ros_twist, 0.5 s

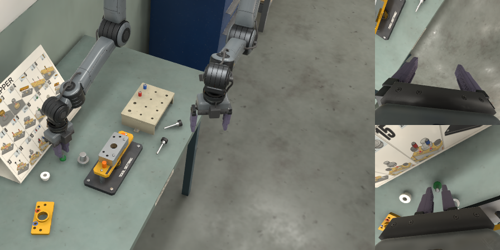R 346 -456 46, 0 1 -100, -71 70 1, 24. L 490 29 293, 0 0 -100, 0 100 0, 94. Base. Camera 1592 -303 1461, -68 16 -72, 14 99 8

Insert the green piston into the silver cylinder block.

right_twist: {linear: {x: 0.000, y: 0.001, z: -0.017}, angular: {x: 0.00, y: 0.00, z: 0.00}}
right_gripper: {position: 0.024}
left_twist: {linear: {x: 0.000, y: 0.000, z: 0.000}, angular: {x: 0.00, y: 0.00, z: 0.00}}
left_gripper: {position: 0.094}
cmd_vel: {linear: {x: 0.000, y: 0.000}, angular: {z: 0.000}}
